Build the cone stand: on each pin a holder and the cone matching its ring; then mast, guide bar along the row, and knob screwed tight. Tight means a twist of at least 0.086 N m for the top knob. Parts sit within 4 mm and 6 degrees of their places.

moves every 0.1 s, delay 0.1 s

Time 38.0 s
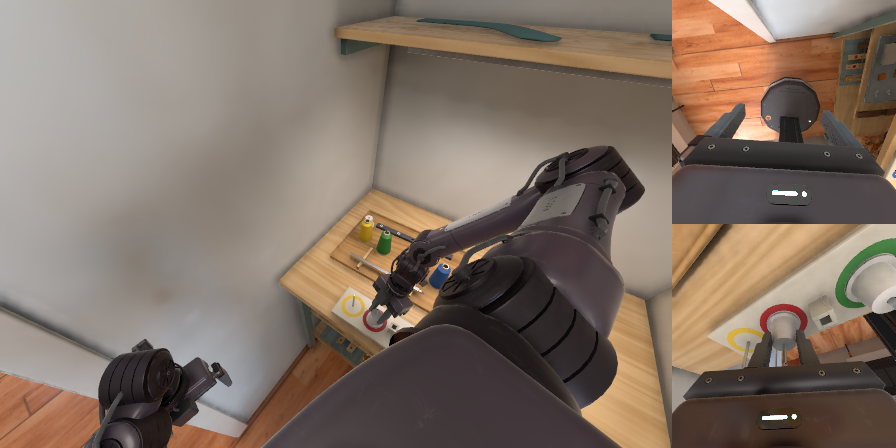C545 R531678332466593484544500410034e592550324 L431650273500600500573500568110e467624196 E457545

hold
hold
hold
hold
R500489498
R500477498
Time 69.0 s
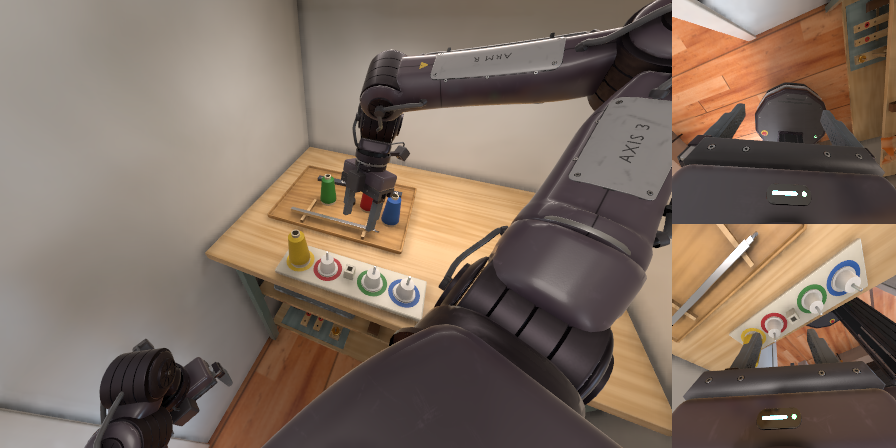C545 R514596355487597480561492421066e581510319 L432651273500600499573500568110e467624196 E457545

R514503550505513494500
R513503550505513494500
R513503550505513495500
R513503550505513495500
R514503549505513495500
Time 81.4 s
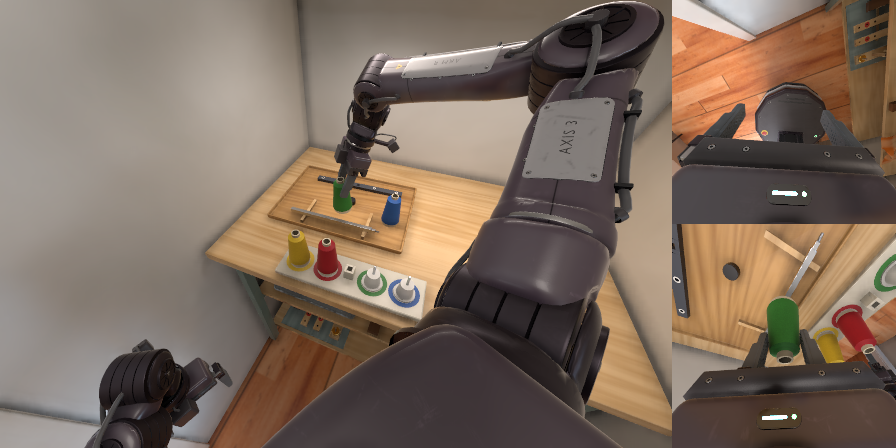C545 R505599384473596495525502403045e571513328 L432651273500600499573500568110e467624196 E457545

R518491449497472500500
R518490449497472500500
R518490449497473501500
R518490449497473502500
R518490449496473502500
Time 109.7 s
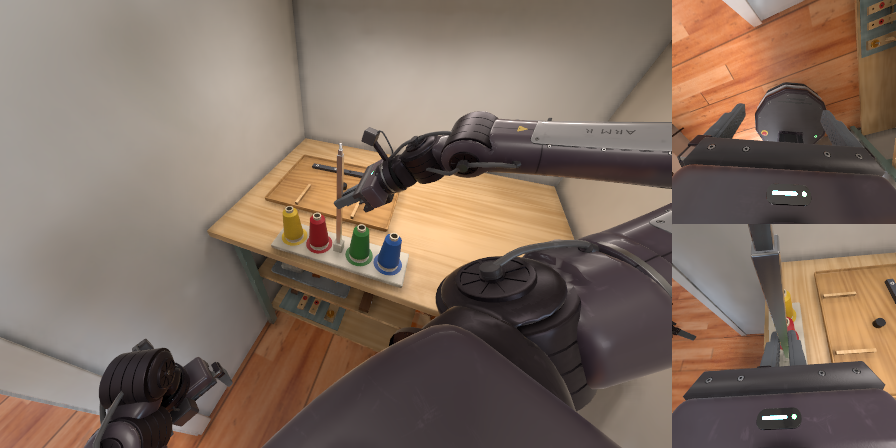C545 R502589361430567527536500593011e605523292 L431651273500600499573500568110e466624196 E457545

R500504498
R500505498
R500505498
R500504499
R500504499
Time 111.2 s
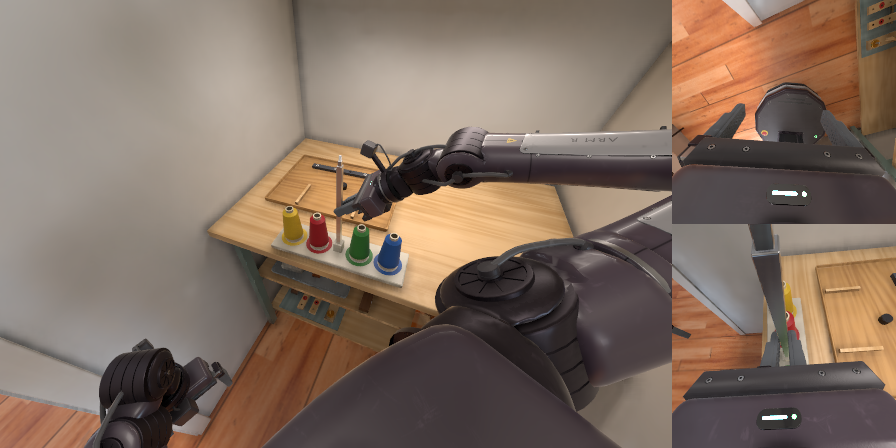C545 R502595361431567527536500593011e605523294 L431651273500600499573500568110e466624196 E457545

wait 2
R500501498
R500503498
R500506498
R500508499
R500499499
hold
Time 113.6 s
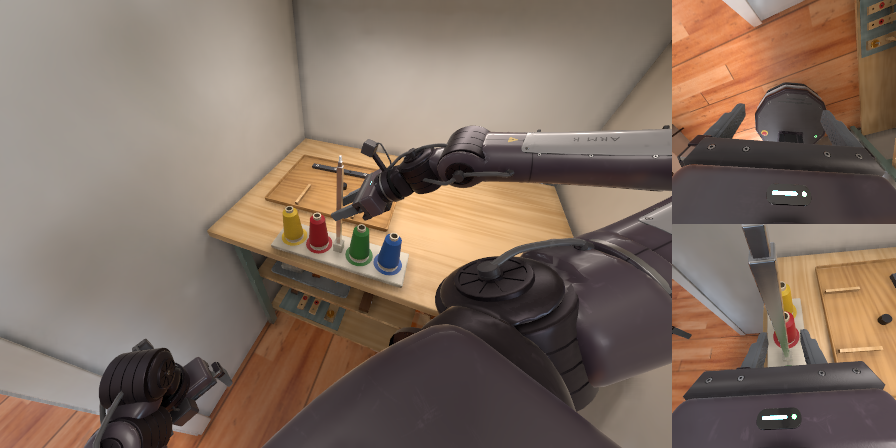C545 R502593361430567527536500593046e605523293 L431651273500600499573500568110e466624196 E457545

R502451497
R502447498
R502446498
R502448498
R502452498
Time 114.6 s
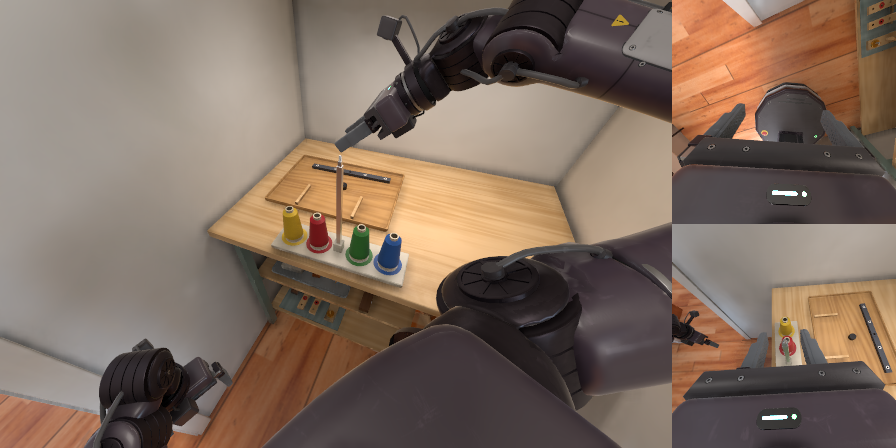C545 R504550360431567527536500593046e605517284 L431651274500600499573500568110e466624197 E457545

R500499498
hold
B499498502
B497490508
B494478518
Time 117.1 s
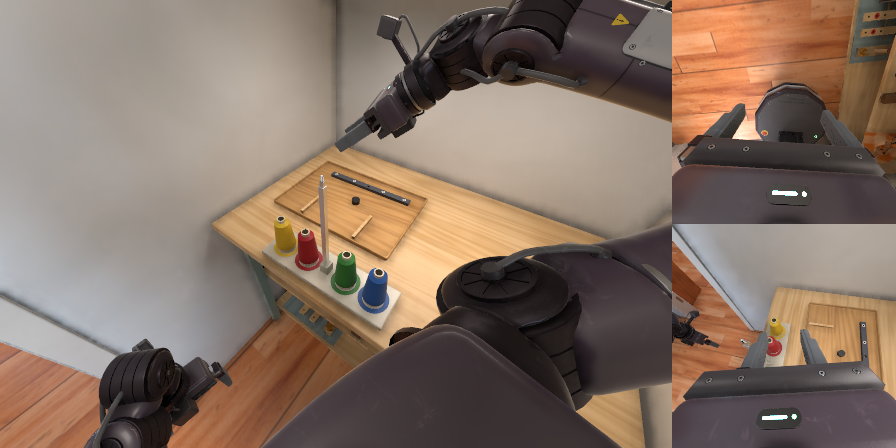C545 R504550360431567527536500593046e605517284 L431651273500600500573500568110e466624197 E457545

R508501522499502497500
R512505535498503496500
R515509542497503496500
R516515544497504495500
R516520543498504495500
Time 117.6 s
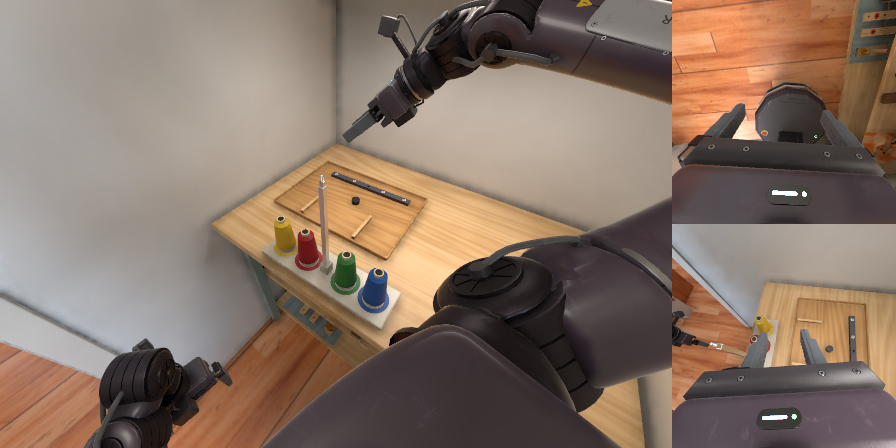C545 R509553375435571527540501592046e600512292 L431651274500600500573500568110e466624197 E457545

R514526541498504495500
R513531538498504496500
R512535535499503496500
R512537533499503496500
R512538532499504496500
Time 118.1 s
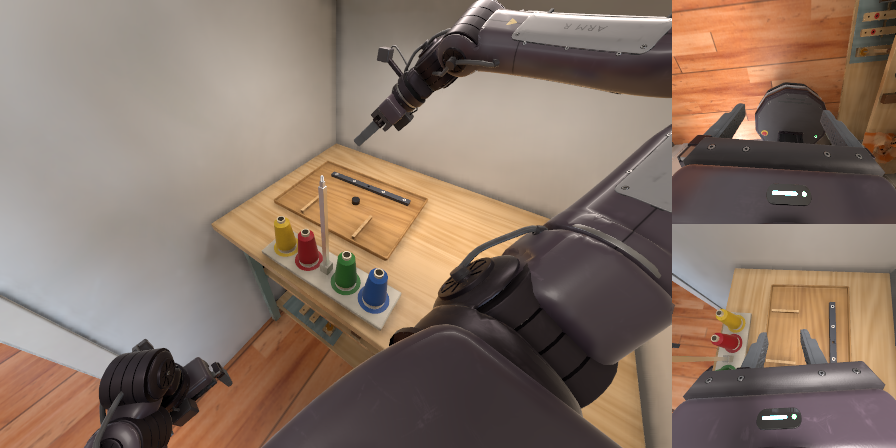C545 R517568397444578527546502589046e591510307 L431651273500600500573500568110e467624196 E457545

R512538532499504496500
R512538532499503496500
R512538532499503497500
R512538532499504497500
R511537531499504497500
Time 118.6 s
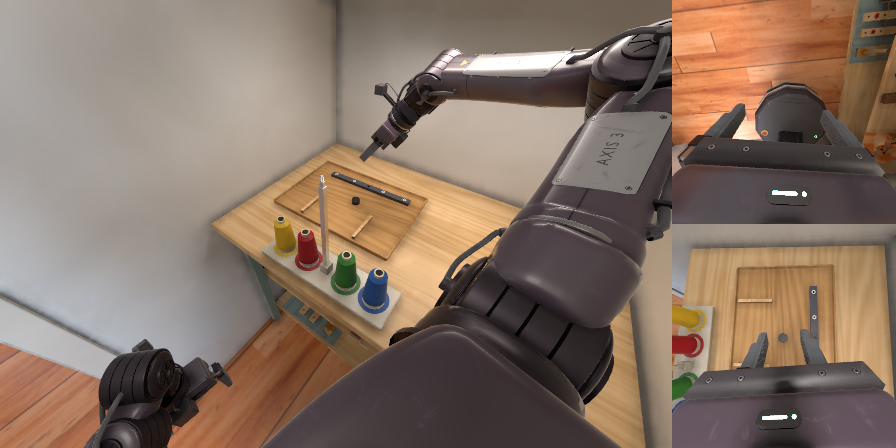C545 R524591416451583528551501586046e582517323 L431651273500600500573500568110e467624196 E457545

R510535530499503496500
R510532527499503497500
R507524520500502498500
R504515513500501498500
R501506505500501499500
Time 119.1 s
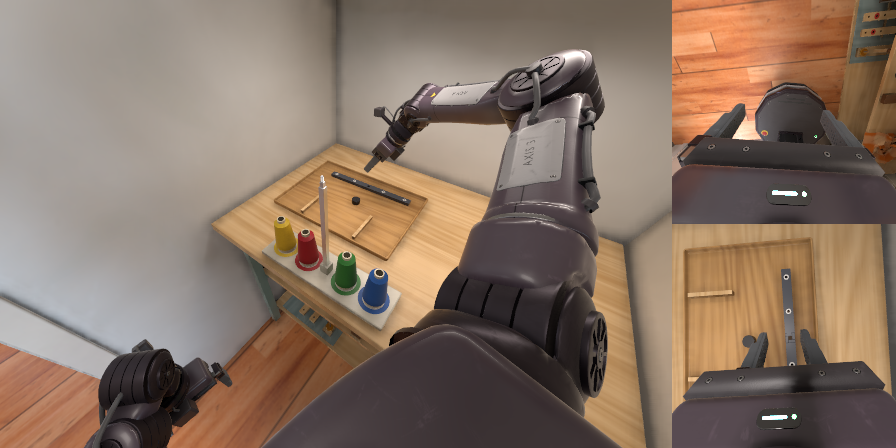C545 R530611432458587528556500583046e568527336 L431651273500600499573500568110e467624195 E457545

R500500500
hold
hold
hold
R499507498
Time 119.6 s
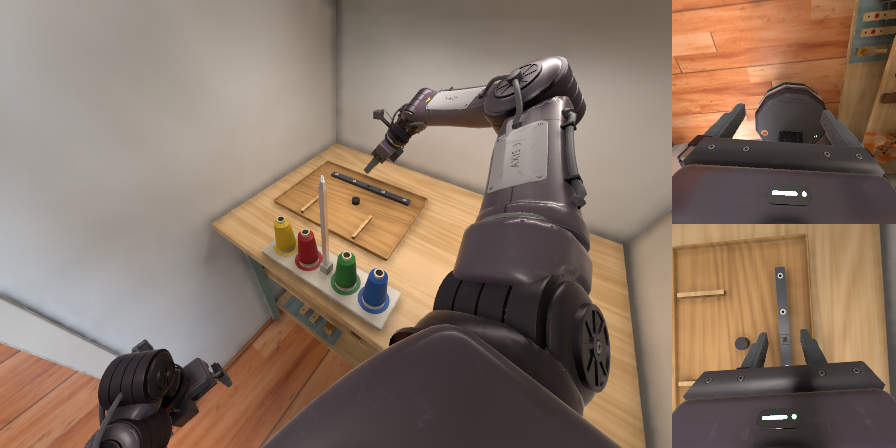C545 R530612434459587528556500583046e567527337 L431651273500600499573500568110e467624196 E457545

R499516498
R499523498
R499526498
R500527498
R500524498501501500500
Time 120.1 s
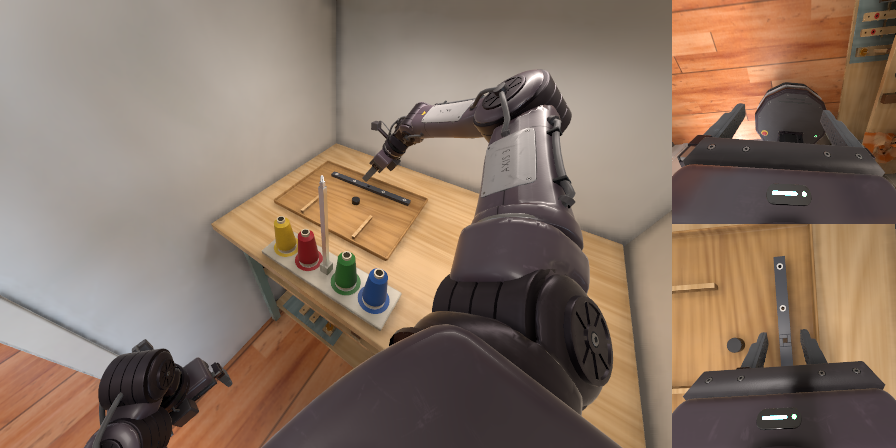C545 R530623434459587528556500583046e566534340 L431651273500600499573500568110e467624196 E457545

R500519498
R500512497
R500505498
hold
hold
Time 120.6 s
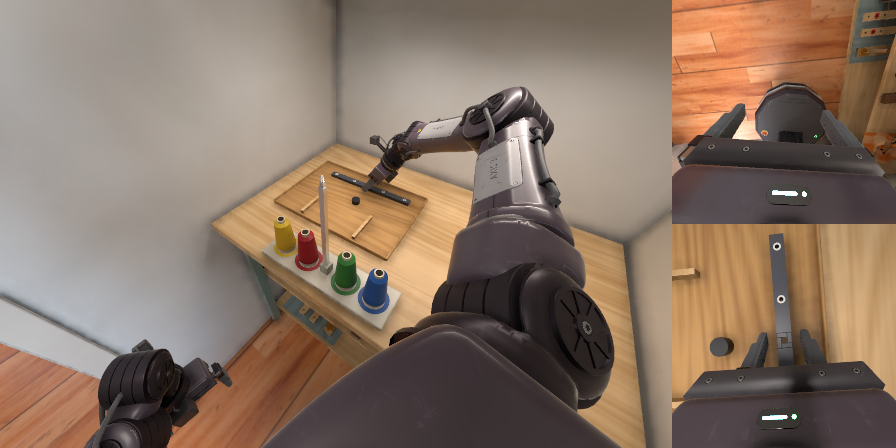C545 R530631434459587529557500582046e565537341 L431651273500600500573500568110e467624196 E457545

R500498498500500500460
R501499498500500500460
R500499498500500500460
hold
R500498498500500500460
hold
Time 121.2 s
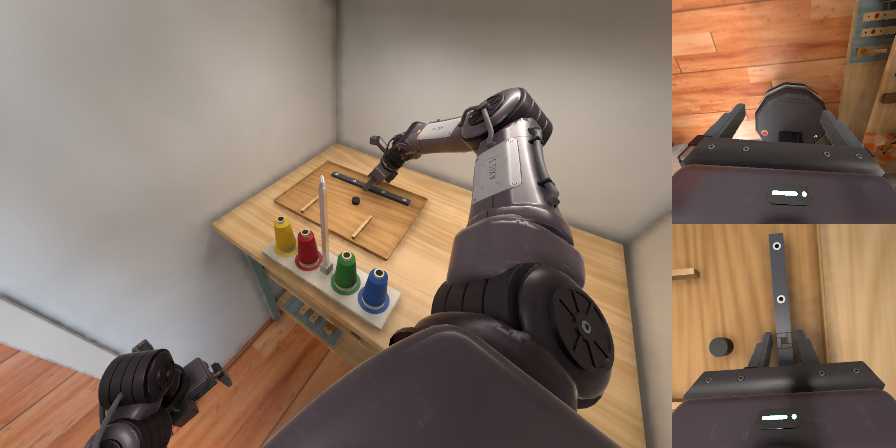C545 R530632434459587528557500582027e565537341 L431651273500600499573500568110e467624196 E457545

hold
hold
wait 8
R500485498
R500472497
R497459492
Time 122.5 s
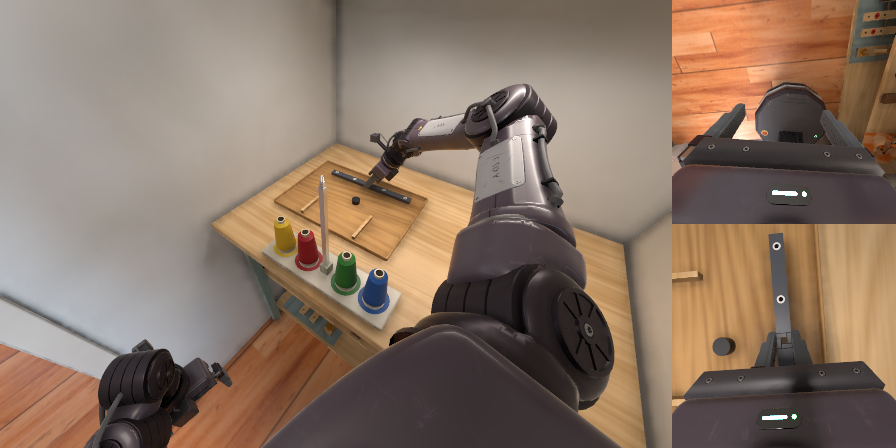C545 R530628433459587528557500582022e565536340 L431651273500600499573500568110e467624195 E457545

R494453485
R491453476
R489457469e521477479
R487460465e522481478
R486461463e519481477
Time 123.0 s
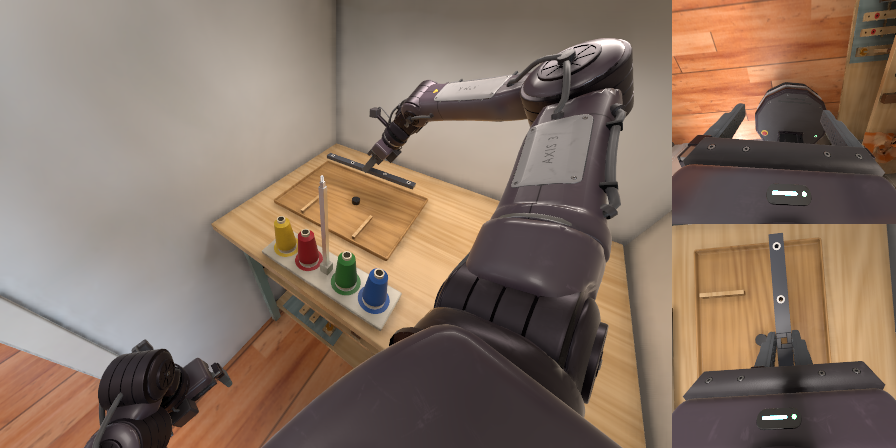C545 R525605423459586529557500582022e574522331 L431651273500600499573500568110e467624196 E457545

R486461462e515480476
R486460461
R485460462500500500500
R485461462
R486461462
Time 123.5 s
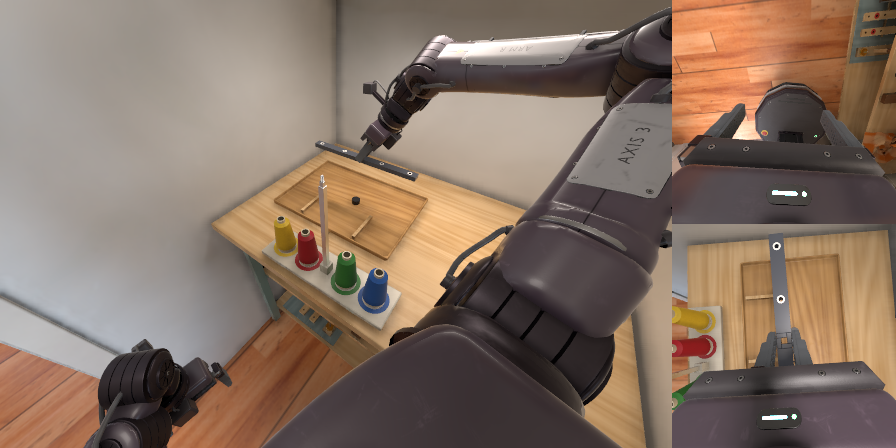C545 R517581401459586529558499582022e585510315 L431650273500600499573500568110e467624196 E457545

R486461462
R486460462
R485460462
R485461462
R485463461
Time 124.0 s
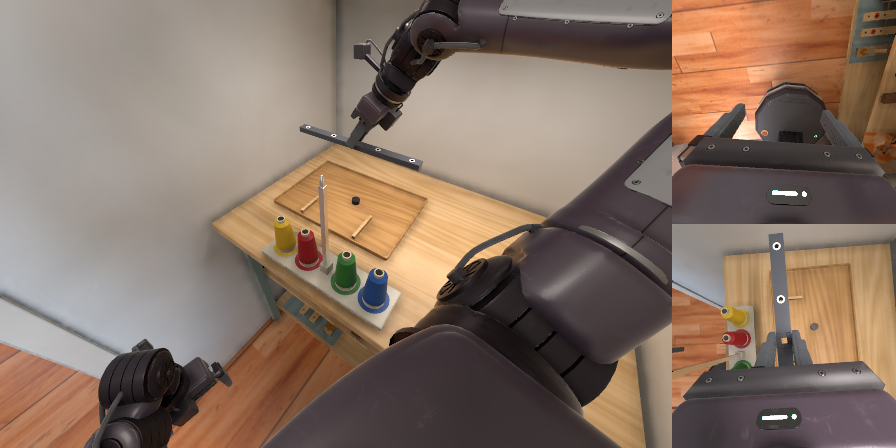C545 R510562383459586529558500582022e588504304 L431650273500600499573500568110e467624196 E457545

R484468458
R482475454500501500500e506501491
R481483451e508506496
R481491451
R481498452
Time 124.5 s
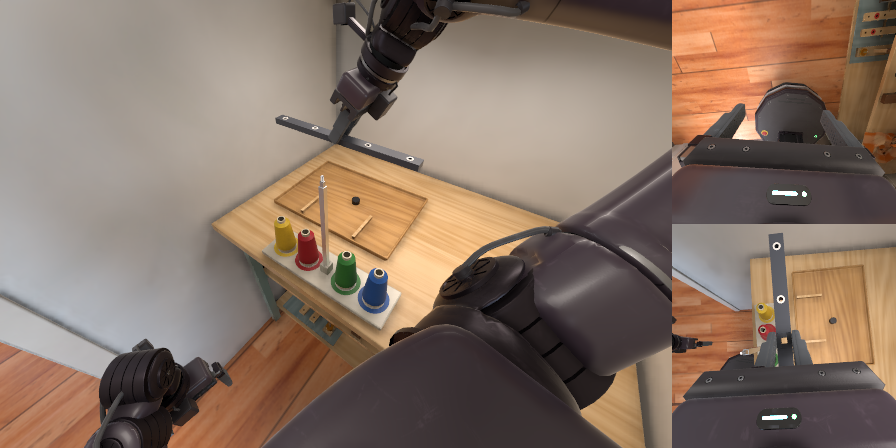C545 R501549360459586530558499581022e591502296 L431651273500600499573500568110e467624196 E457545

R483503455499500500500
R488510469
R494515484
R498511495
hold
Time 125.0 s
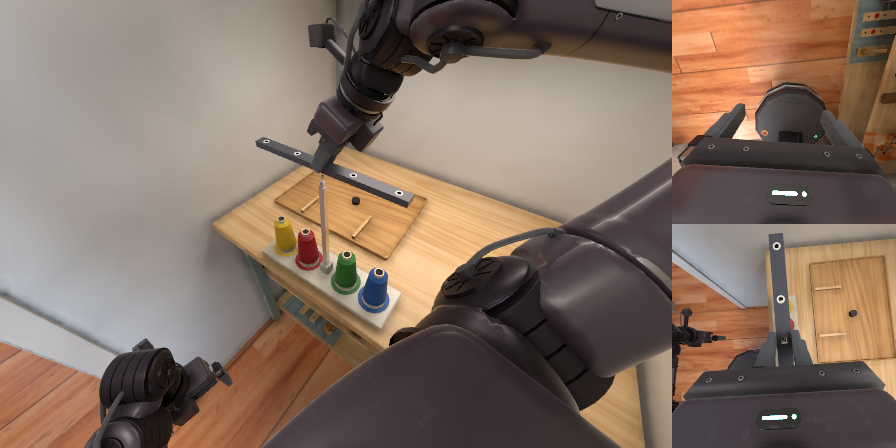C545 R494554344459587529559500581022e593504295 L432651274500600499573500568110e467624197 E457545

R500499498
hold
hold
hold
R500500499
R500501500
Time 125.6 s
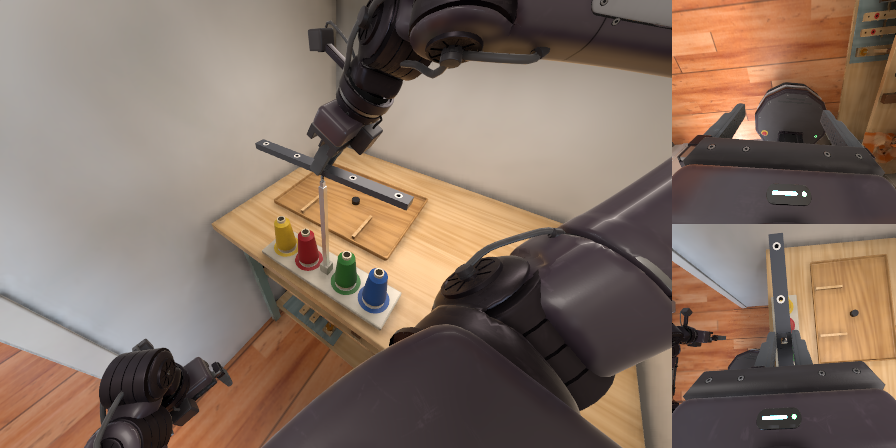C545 R494554344459587529558500581022e593505296 L432651273500600500573500568110e467624197 E457545

R500500499
hold
hold
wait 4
R500500498
R499502498
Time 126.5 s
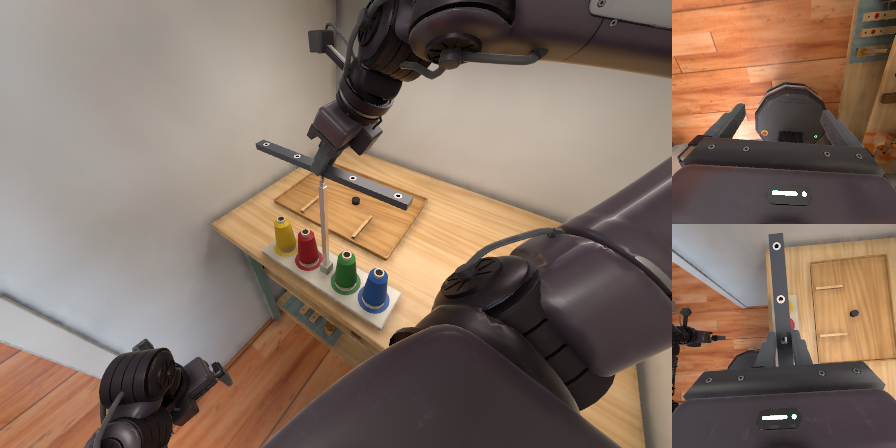C545 R494555344459587529558500581022e593505296 L432651273500600499573500568110e467624196 E457545

R499504498
R499505498
R499505497
R499504498
R499504498
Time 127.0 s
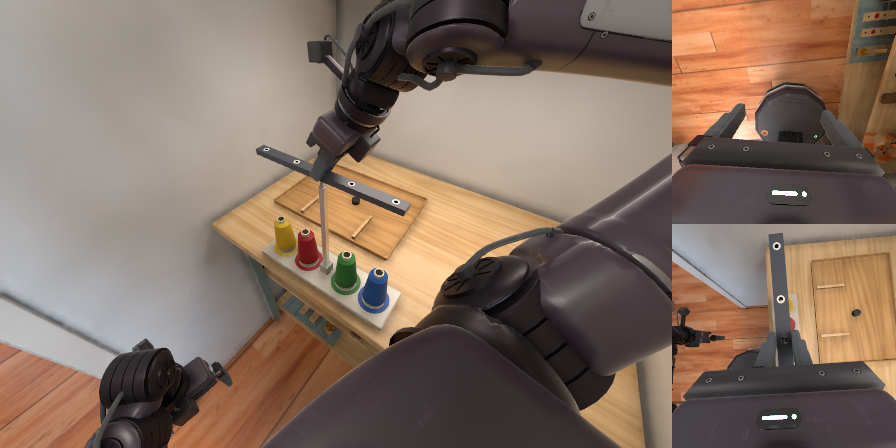C545 R494557343459587529558500581022e593505297 L432651273500600499573500568110e467624196 E457545

R500505498
R500505498
R500504498
R500504499
R500505499
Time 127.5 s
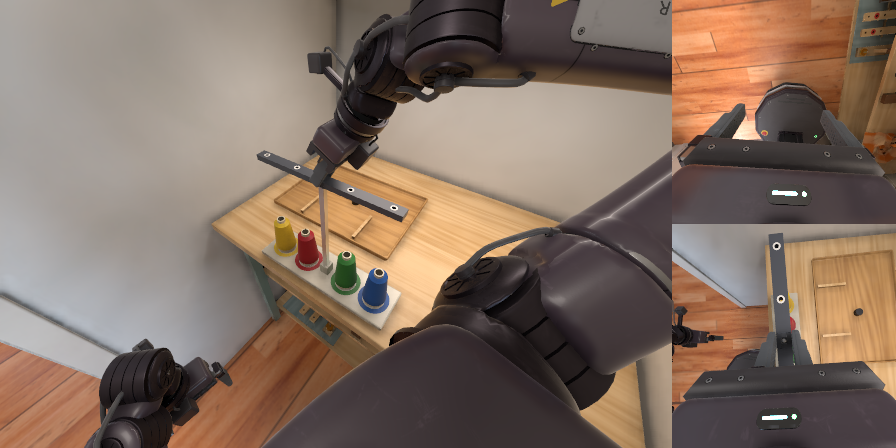C545 R494560343459587529558500581022e594506298 L432651273500600499573500568110e467624196 E457545

R500505498
hold
hold
hold
R500499499
hold
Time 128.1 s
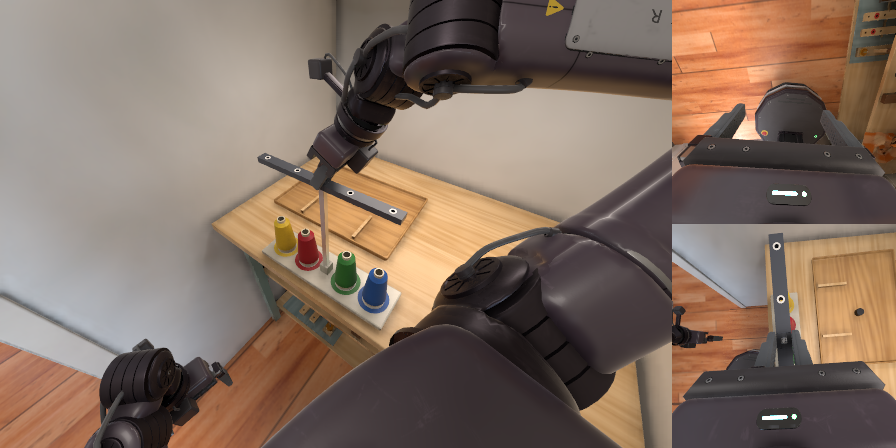C545 R493562344459586529558500581022e594507299 L431651274500600500573500568110e467624197 E457545

hold
hold
R500499498500500500526
hold
hold
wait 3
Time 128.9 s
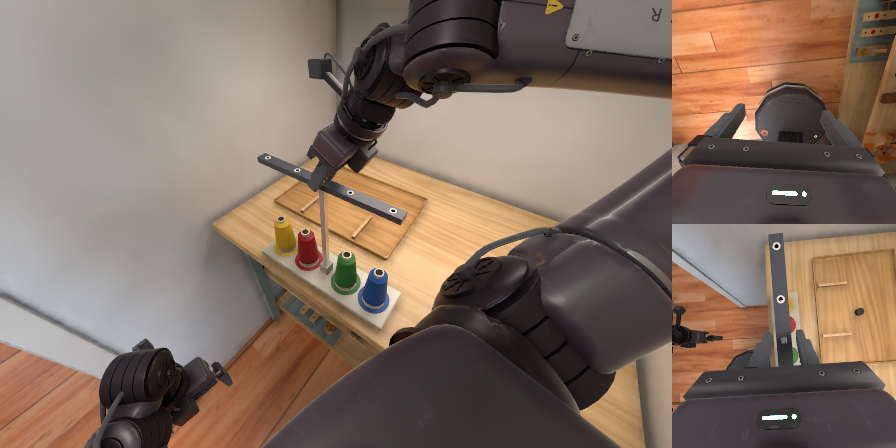C545 R493562344459587529558500581047e594507299 L432651273500600499573500568110e467624196 E457545

hold
R500493498
R500486498
R500478499
R500473499
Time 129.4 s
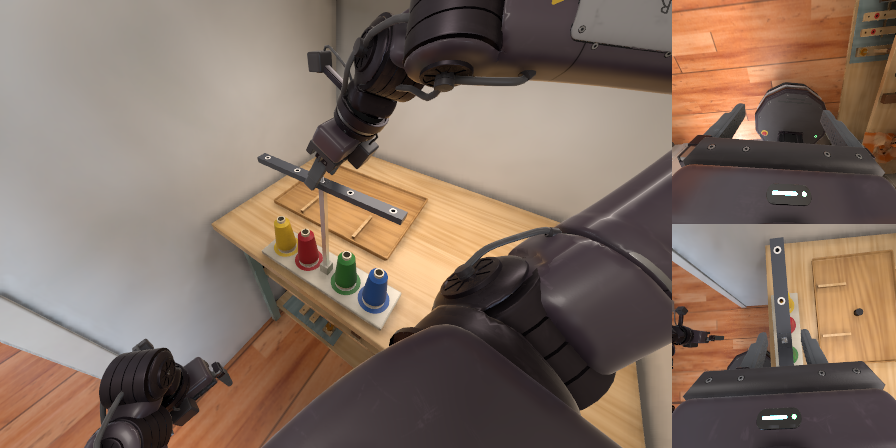C545 R493558343459587529558500581048e593505297 L432651273500600499573500568110e467624196 E457545

R500476498
R500483498
R500491498
R500496499
hold
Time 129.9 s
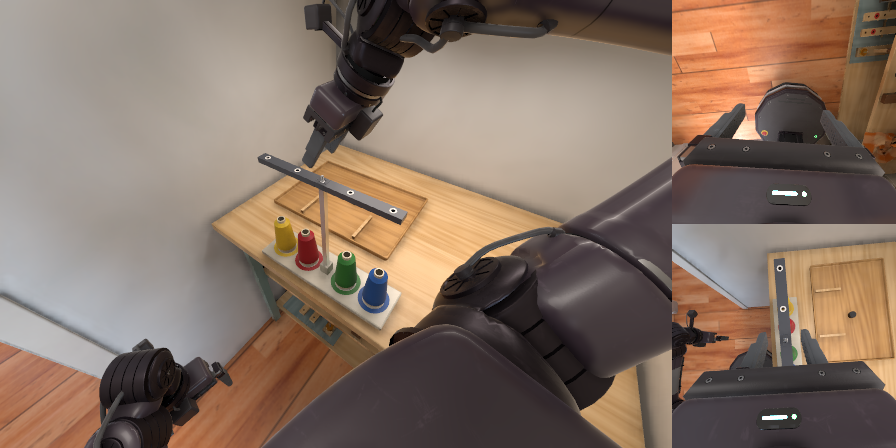C545 R493549344459587529558500581048e592502294 L432651274500600500573500568110e467624197 E457545

hold
R500499498
R500496498e500496500 L500496499e500497501
R500489498e500489500 L500489499e500490501
R500481498e499482500 L500482499e499483501
R500476498e499478499 L500477499e499480502
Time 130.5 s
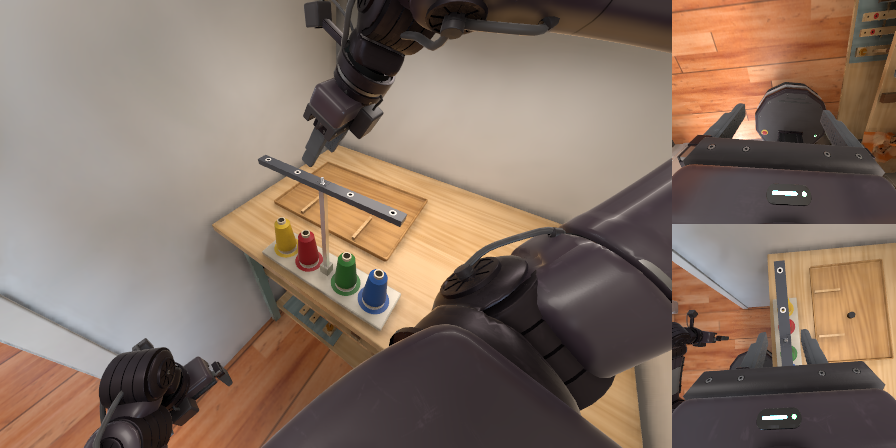C545 R494548344459587529558500581048e592502294 L432650273500600499573500568110e467624197 E457545

R500474498e498477499 L500474499e500479503
R500477498e499479500 L500477499e500479502
R500480499e500480501 L500480498e499480500
R500479499e499480501 L500480498e499480500
R500479498e500480501 L500480499e500480501
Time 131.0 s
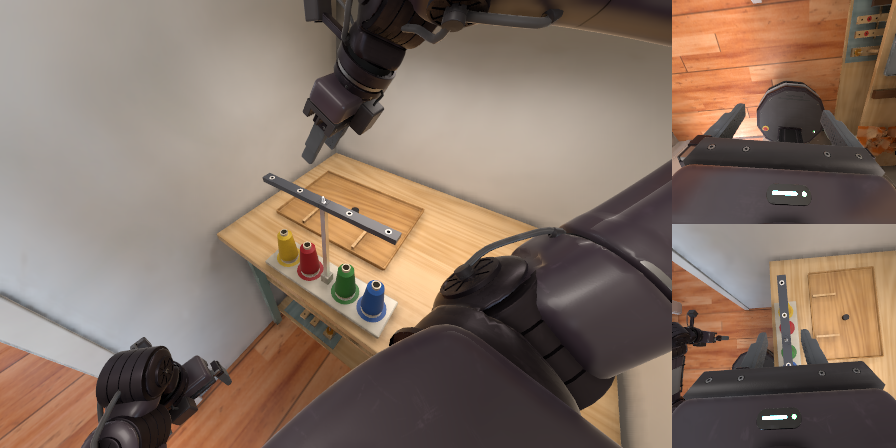C545 R494547344459587529558500581048e592502293 L432649274500600500573500568110e467624197 E457545

R500482498e500480501 L500482499e500480500
R500487498e501482503 L500487499e499480498
R500493498 L500494498
hold
hold
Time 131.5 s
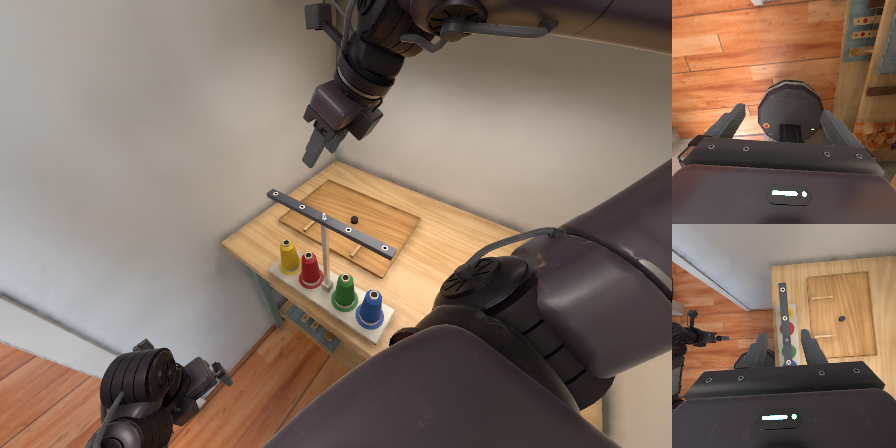C545 R493549343459587529558500581048e592502294 L432651274500600500573500568110e467624196 E457545

hold
hold
R504499509501500501500
R508501522
R512505533502500502500
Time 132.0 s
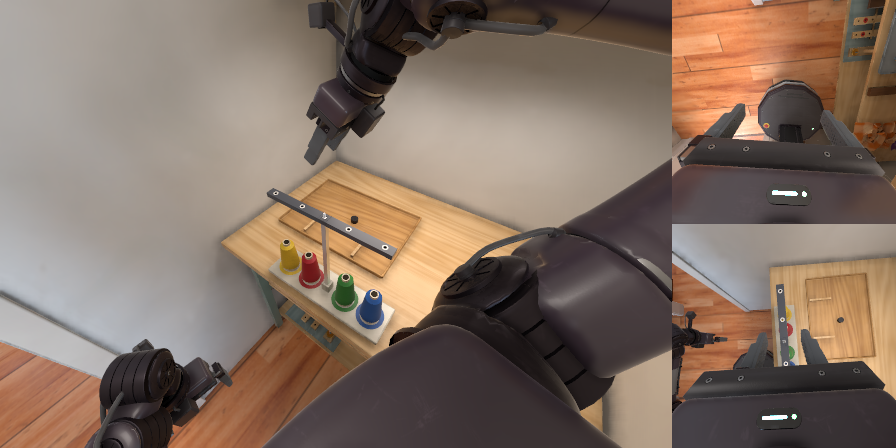C545 R495549347459586530558500581048e592503295 L432651273500600500573500568110e467624197 E457545

R514510540502500502487
R514518541502500502500
R513525538502500502500
R511532533502500503500
R511538529502500502500
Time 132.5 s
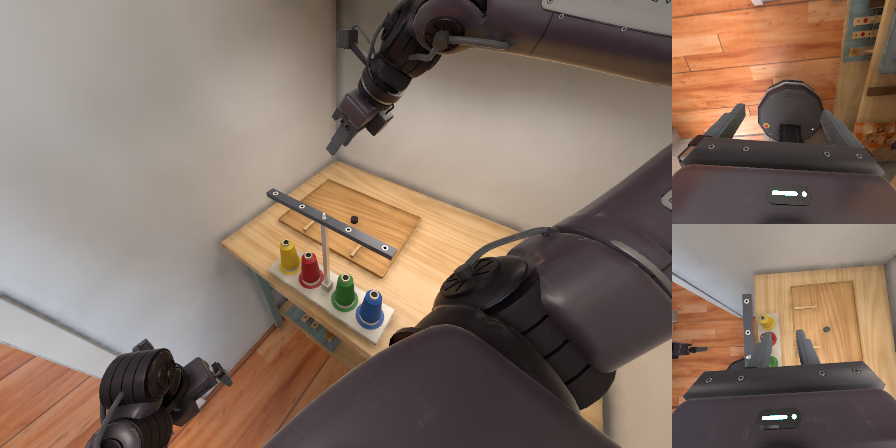C545 R502559368455584532558500581035e594508300 L432651273500600500573500568110e467624196 E457545

R509541525502500501500
R508542523502500502500
R508543522502500502500
R508543522502500501500
R508543522502500501500
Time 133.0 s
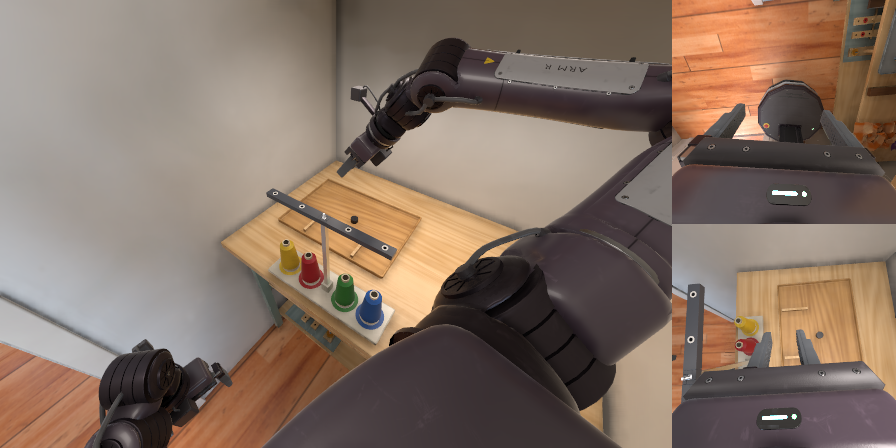C545 R507583383452581534558500582035e596518308 L431651273500600500573500568110e467624196 E457545

R508543522
R508543523501500502500
R509543523501500502500
R509542522502500501500
R508543522502500501500
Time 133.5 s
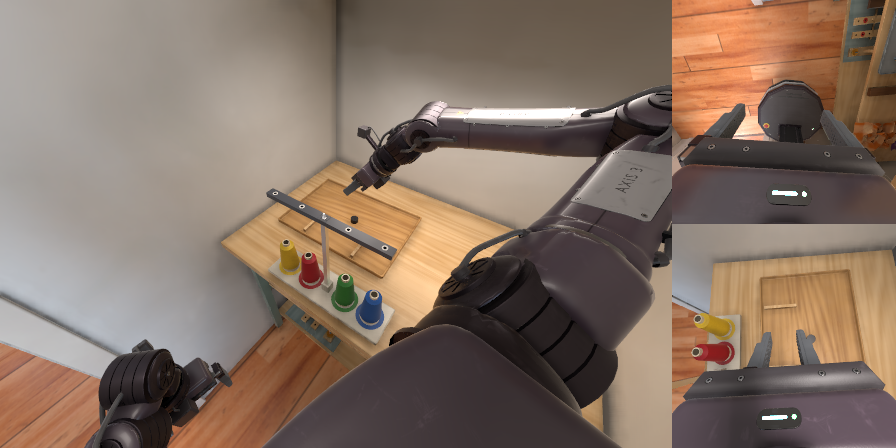C545 R512608396450579535557500582035e594528317 L431651273500600500573500568110e467624196 E457545

R508543522502500502500
R508542522
R508540521501501501500
R507537519501501501500
R505527515501500501500
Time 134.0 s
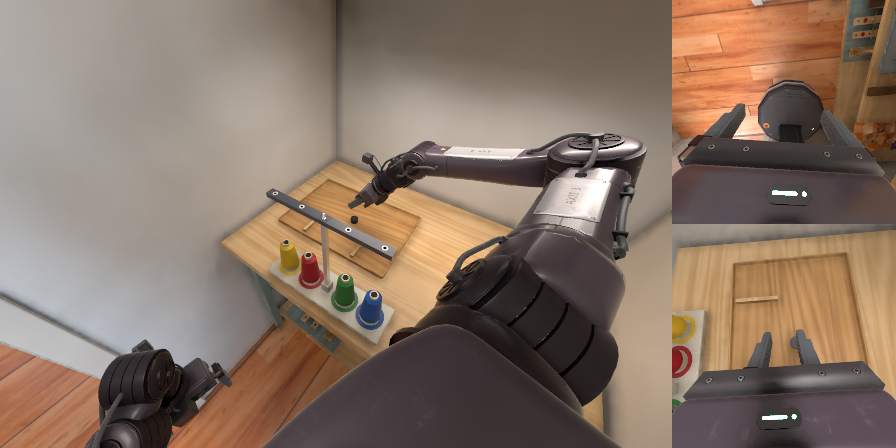C545 R516634410448577536557500582035e590550326 L431651273500600500573500568110e467624196 E457545

R504517509501500501500
R502507503
hold
R500498498
hold
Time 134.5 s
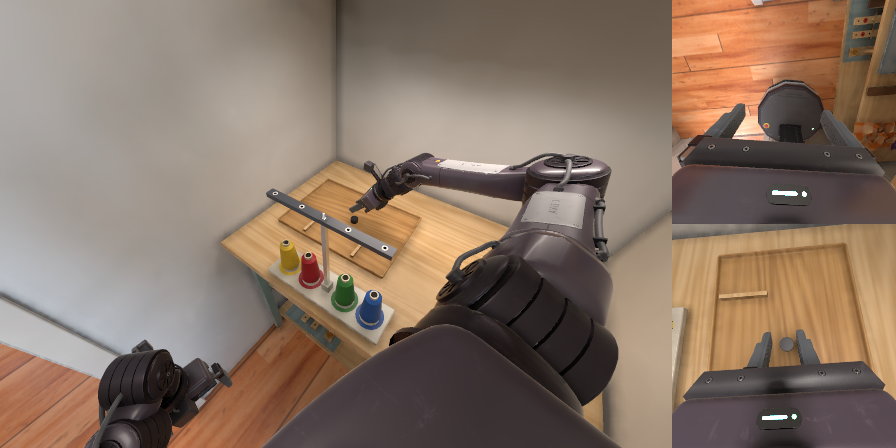C545 R517639413447577537557500582035e589555327 L431651273500600500573500568110e467624196 E457545

hold
R500509499
R500518500
R500523500
R500523500
R500519499
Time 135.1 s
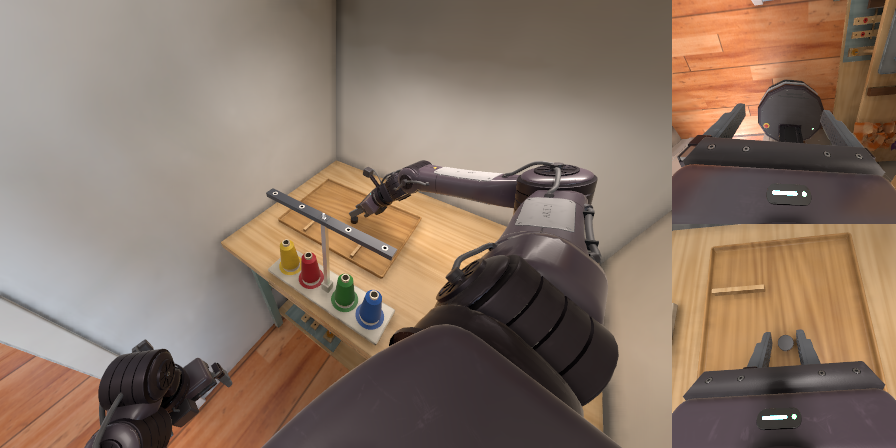C545 R517647414447577537557500582035e587562327 L431651273500600499573500568110e467624196 E457545

R500514498
R500507498
hold
hold
R500499498500500500487
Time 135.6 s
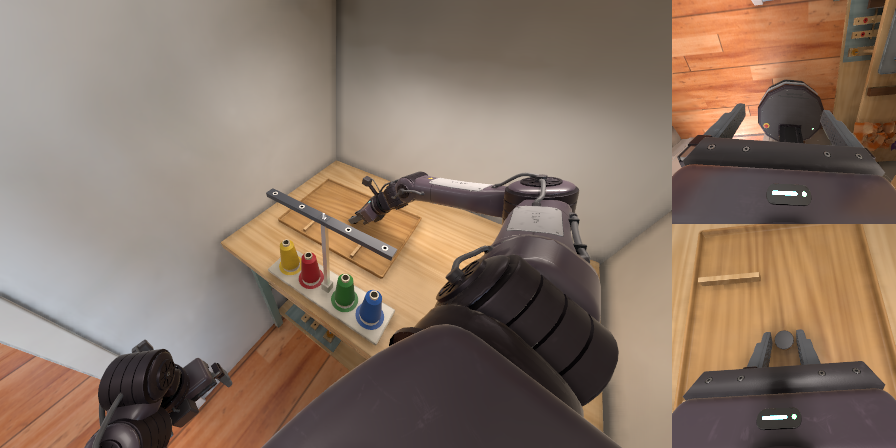C545 R517653414447577537557500582035e586565328 L431651273500600500573500568110e467624196 E457545

hold
hold
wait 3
R500499498501500500492
hold
R501499498500500500500
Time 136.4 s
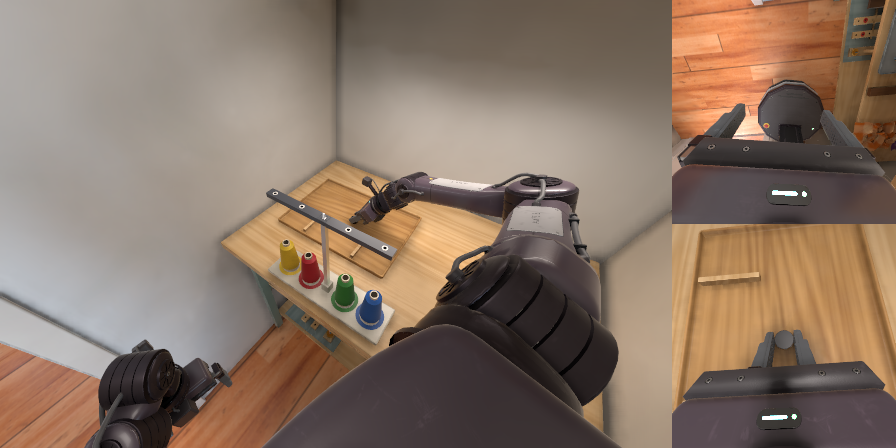C545 R517653414447576537557499582027e586565328 L431651273500600499573500568110e467624196 E457545

hold
R500499499
hold
hold
Re499509499
Re500513496
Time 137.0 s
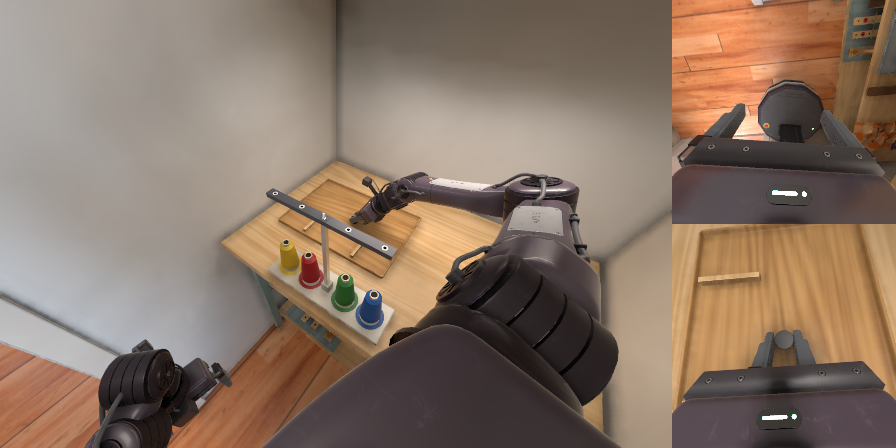C545 R517653414447577537557500582027e586566327 L431651273500600499573500568110e467624196 E457545

hold
R501497498e499509499
R500487498e502499499
R500475498
R499460496500498499500
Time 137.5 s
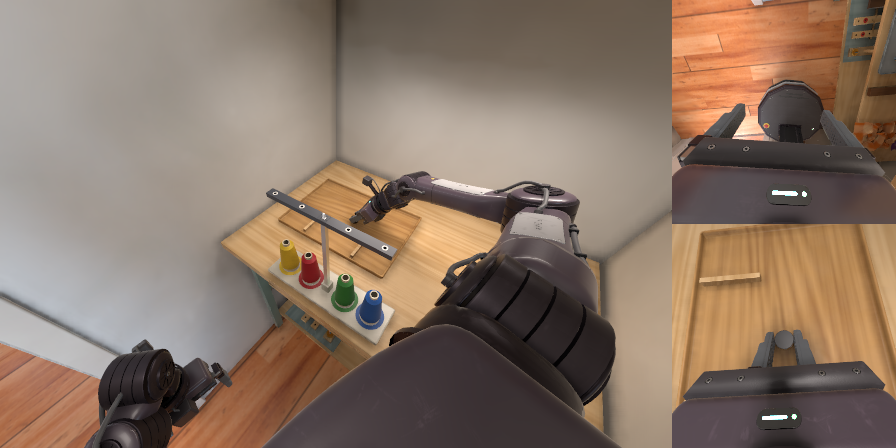C545 R517649413447577537557500582027e588565326 L431650273500600499573500568110e467624196 E457545

R498451491500496498500
R497446487500493497500
R496446483499491496500
R495446482499491496500
R495447481499490496500
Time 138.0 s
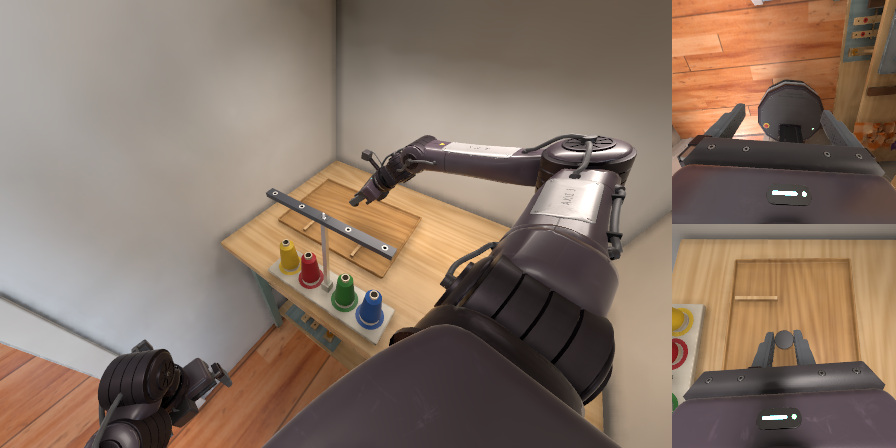C545 R516625409448579532549497587027e590544326 L431650273500600499573500568110e467624196 E457545

R495447481499490496500
R495447482499490496500
R495447481499490496500
R495447481499489497500
R493449477499486497500
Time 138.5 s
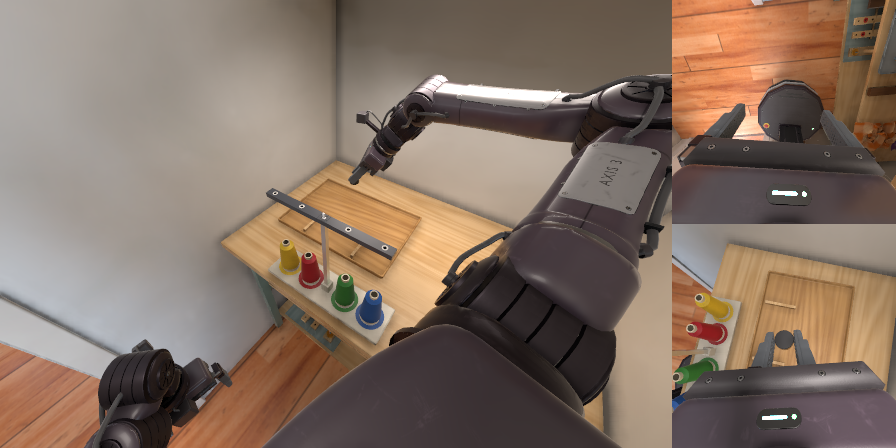C545 R513594399449584520530495595027e589523320 L431650273500600499573500568110e467624196 E457545

R491452472498483496500e488470493
R489461465498479496500
R487470459497475496500
R487482455497472497500
R486491454496471499500
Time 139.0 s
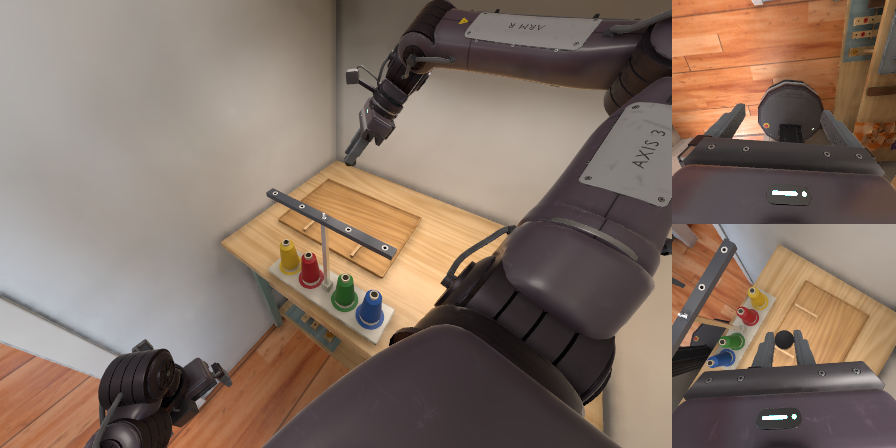C545 R508573384452588501497498600027e583510316 L431651273500600499573500568110e467624196 E457545

R487498455496471501500
R487501456496472503500
R487501455495472505500
R487500455495473506500
R487500456495474508500
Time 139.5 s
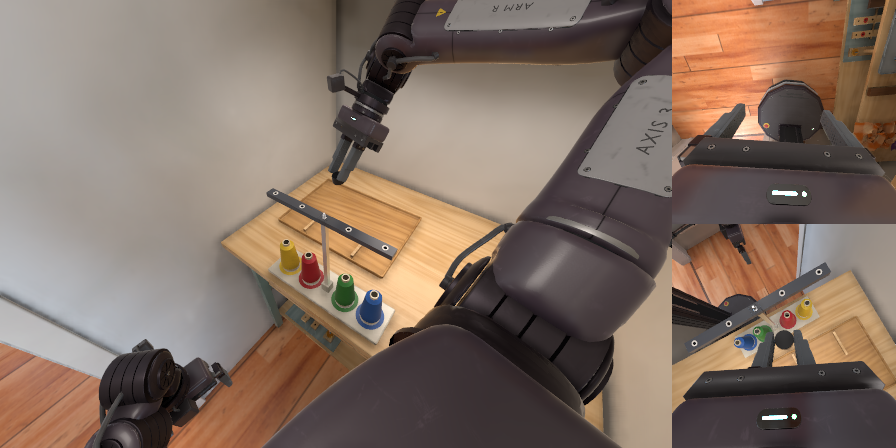C545 R500572357459585466441503581027e577502314 L432651273500600499573500568110e467624196 E457545

R488501460495476509500
R492505471496483507500
R495509483497491504500
R498507492499496502500
hold
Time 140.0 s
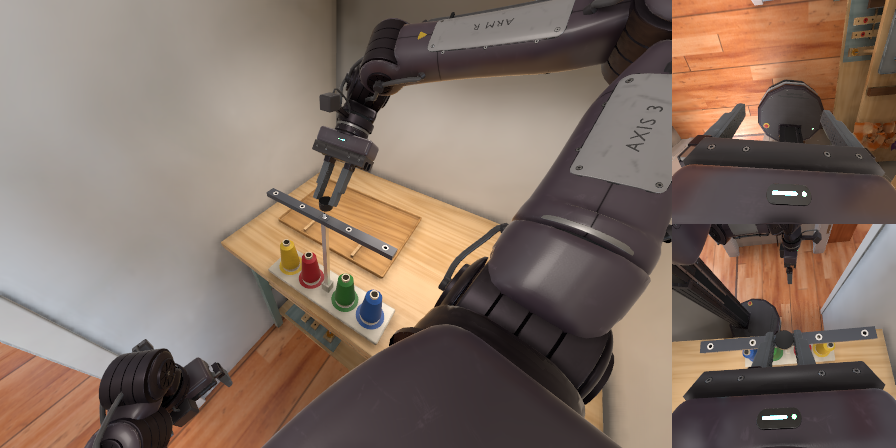C545 R495575342463577447418500557027e576503317 L432651273500600499573500568110e467624196 E457545

R500499498
hold
hold
hold
hold
hold
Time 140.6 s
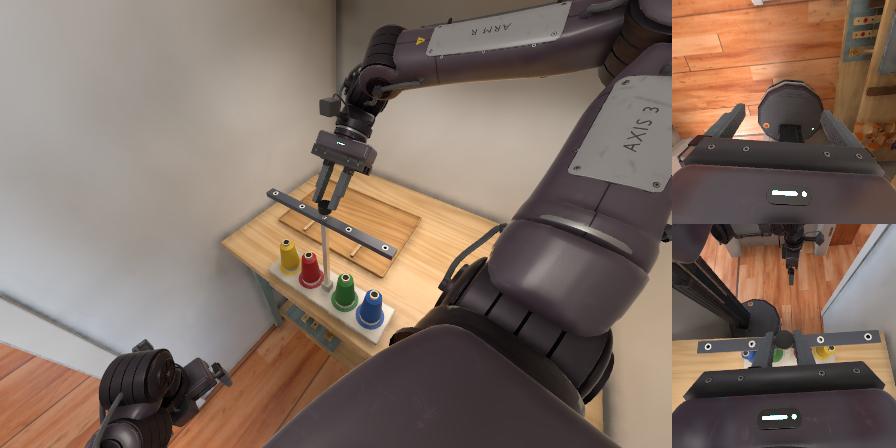C545 R495575342463577448418500557027e576503317 L432651273500600499573500568110e467624196 E457545

hold
R500500498
R499503498
R499505498
R499505498
R499504498
R499505498
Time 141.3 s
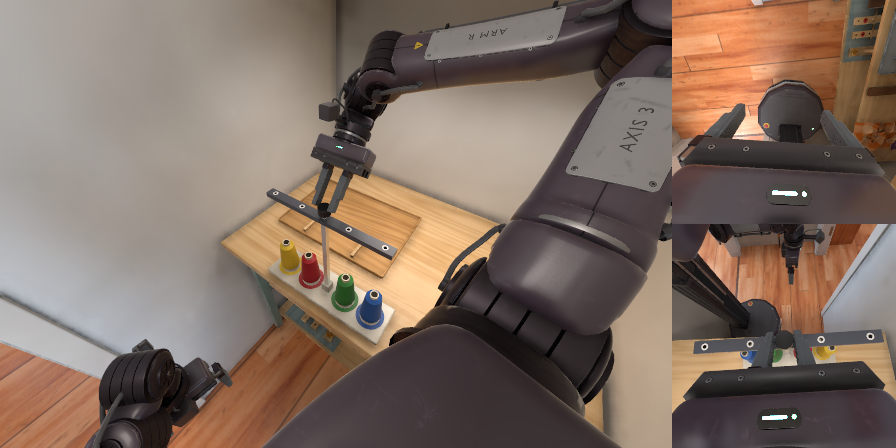C545 R494577342463577448418500557027e576504318 L432651273500600499573500568110e467624196 E457545

R500505498
R500505498
R500499498
hold
hold
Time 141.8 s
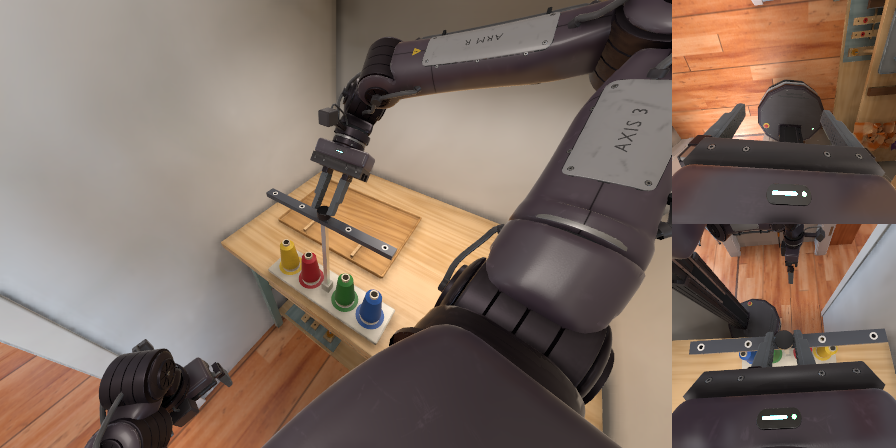C545 R494579342463577448418500557027e576504319 L432651273500600500573500568110e467624196 E457545

hold
hold
hold
R500499498500500500510
hold
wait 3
